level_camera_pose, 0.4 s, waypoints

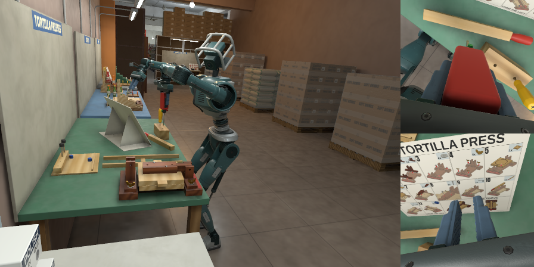R -459 250 1808, -38 82 -42, -74 0 67, 18. L -205 304 1649, 1 100 1, -68 0 73, 42. Base. Camera 1387, 2 29 96, 100 -8 0
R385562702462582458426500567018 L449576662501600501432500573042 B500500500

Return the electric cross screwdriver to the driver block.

L444578690501600500460500592032
